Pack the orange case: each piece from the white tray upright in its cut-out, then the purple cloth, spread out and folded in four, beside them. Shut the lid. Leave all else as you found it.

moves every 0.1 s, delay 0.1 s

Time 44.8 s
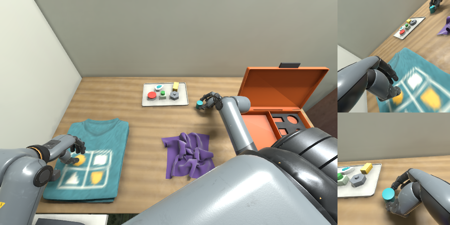C554 R545657376437578508526511596015t517524623i525565625m506545564r486543557e570620259 L418631300500600500486500401014t517469624i525438625m506438625r486437621e413612192

R500503500
R500504500
R499504500
hold
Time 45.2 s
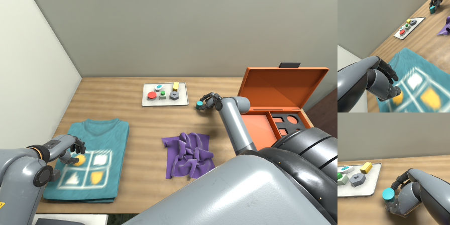C554 R545658376437578508526511596015t517523624i525566625m506545564r486543557e570620259 L418631300500600500486500401014t517469624i525438625m506438625r486437621e413612192

R500500500i499492498
Rt501509498i499491497
R500500500
hold
Ri499491498
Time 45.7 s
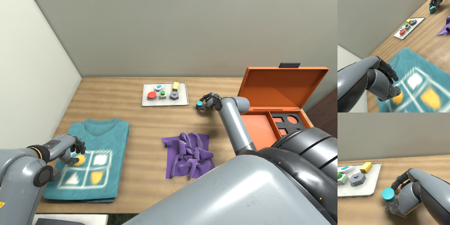C554 R545658376437578508526511596015t517523623i525566625m506545564r486543557e570620259 L418631300500600500486500401014t517469624i525438625m506438625r486437621e413612192

hold
Rt501508499i499492498
Rt501504500i500496499
R500500499t500499500i500500499
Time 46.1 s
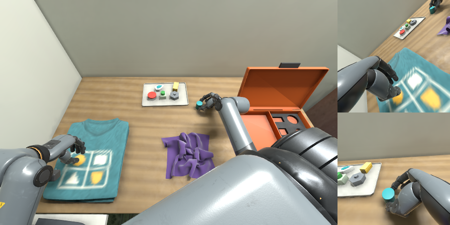C554 R545658376437578508526511596015t517524623i525566625m506545564r486543557e570620259 L418631300500600500486500401014t517469624i525438625m506438625r486437621e413612192

Ri500501500
Rt500498500i500502500
Rt500498500i500502500
Rt500496500i500504500
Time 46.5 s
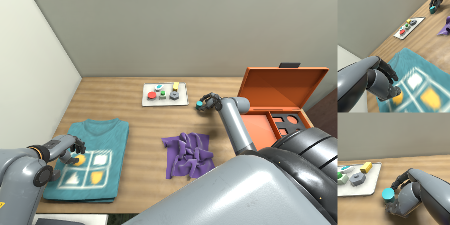C554 R545658376437578508526511596018t517522624i525568625m506545564r486543557e570620259 L418631300500600500486500401014t517469624i525438625m506438625r486437621e413612192

Rt500492500i501510500m500499505r500498504
Rt500494500m500499507r500499505
Rm500499507r500499505
Rm500500506r500499505
